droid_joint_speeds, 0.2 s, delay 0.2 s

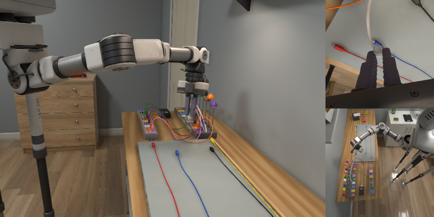R joints 16 106 -98 79 -76 99 -13, 773 185 164, -5 -24 -97, 96 -28 2, 11. Torso joints 641. Base. Camera 837 -734 442, -18 95 -28, 98 19 3

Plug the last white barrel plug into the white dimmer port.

[0.28, 0.10, 0.16, 1.25, -0.59, -1.00, 2.09, 1.00, 0.000, 0.000, 0.000, 0.00]
